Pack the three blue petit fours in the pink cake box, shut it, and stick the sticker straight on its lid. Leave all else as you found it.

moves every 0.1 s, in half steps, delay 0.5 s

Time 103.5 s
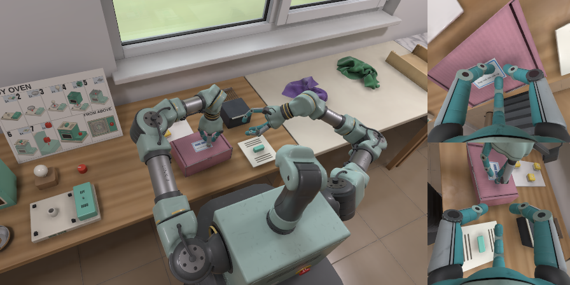C551 R550705437423564506512506599044t500470647i526515646m474515647e657690408 L512723433499600503590500543018t500518647i514491647m485492647e466650381

L497474495
L494460493
L483444479506500499500
L467436455516500496500
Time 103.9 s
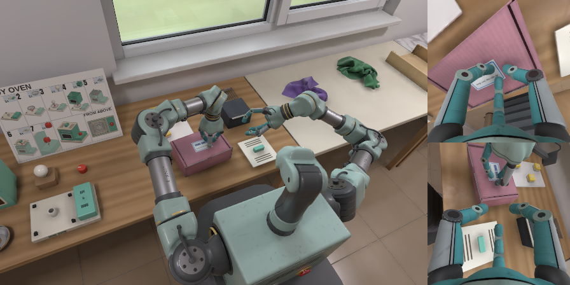C551 R550705437423564506512506599044t500470647i526515646m474515647e657690408 L512724433499600503590500543018t500517647i515491646m485491646e466651381

L445436431525500494500
L427438408533500490500
L417442394538500489500
L413444385542500486500
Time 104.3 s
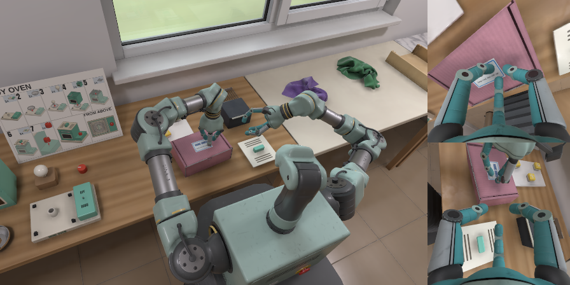C551 R550705438423564506512506599044t500470647i526515646m474515647e657690408 L512719433499600503590500543018t500517647i515491647m485492647e465647380

L413444383544500485500
L414446381544502487500
L423452391538502489500
L437462410531500491500
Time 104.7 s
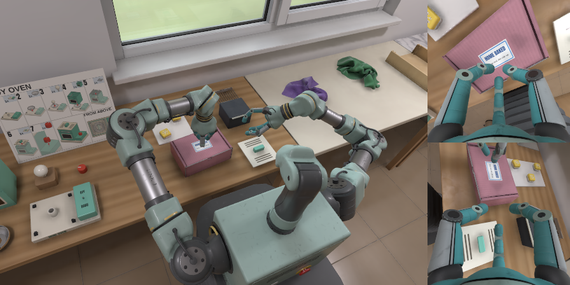C551 R550705437423564506512506599044t500470647i526515646m474515647e657690408 L502710422503598519590490542018t500517647i515491647m485492647e446641366

L454472437521500493500
L472484461514500497500
L487490479
hold
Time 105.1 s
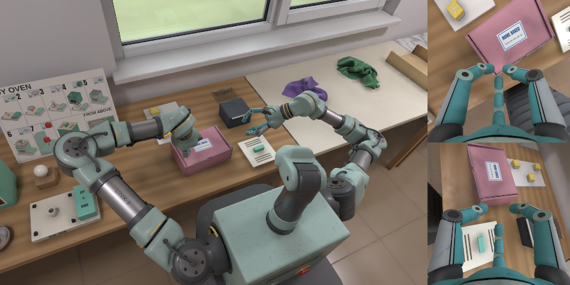C551 R550705437423564506512506599044t500470647i526515646m474515647e657690408 L488701405510590542589474537018t500517647i515491647m485492647e424641342

hold
hold
hold
L500498498
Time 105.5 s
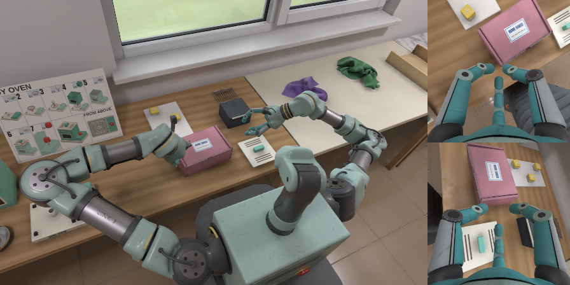C551 R550705437423564506512506599044t500470647i526515646m474515647e657690408 L483698397512586550588467534018t500517647i515491647m485492647e417643329

hold
R501496498
hold
hold
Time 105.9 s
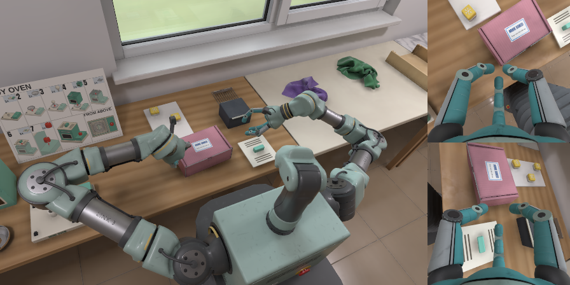C551 R550705437423564506512506599044t500470647i526515646m474515647e657690408 L482698397512585551588467534018t500517647i515491647m485492647e417643328

R501498496
hold
hold
hold
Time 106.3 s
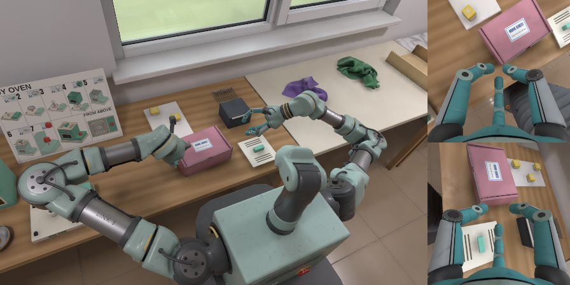C551 R550705437423564506512506599044t500470647i526515646m474515647e657690408 L482698397512585550588467534018t500517647i515491647m485492647e417643328

done
